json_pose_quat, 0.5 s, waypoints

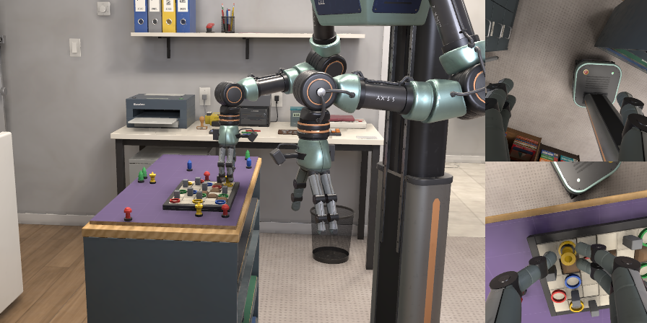R 284 -329 57, 2 3 -100, 47 88 4, 24, tips 0 -21 146, 12 20 147, -12 20 147. L 302 300 128, 0 0 -100, 0 -100 0, 126, tips 0 75 145, 12 -74 147, -12 -74 147. Base. Camera 748 1300 464, -29 -93 -21, -96 30 1
{"right": {"position": [0.284, -0.329, 0.057], "rotation": [0.004, 0.244, 0.970, 0.018], "gripper": 0.024, "thumb": [0.000, -0.021, 0.146], "index": [0.012, 0.020, 0.147], "middle": [-0.012, 0.020, 0.147]}, "left": {"position": [0.302, 0.300, 0.128], "rotation": [0.000, -1.000, 0.000, 0.001], "gripper": 0.126, "thumb": [0.000, 0.075, 0.145], "index": [0.012, -0.074, 0.147], "middle": [-0.012, -0.074, 0.147]}, "base": [0.000, 0.000, 0.000]}

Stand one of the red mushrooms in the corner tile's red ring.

{"right": {"position": [0.284, -0.329, 0.069], "rotation": [0.005, 0.244, 0.970, 0.018], "gripper": 0.026, "thumb": [0.000, -0.022, 0.146], "index": [0.012, 0.021, 0.147], "middle": [-0.012, 0.021, 0.147]}, "left": {"rotation": [0.001, -1.000, 0.000, 0.001]}}
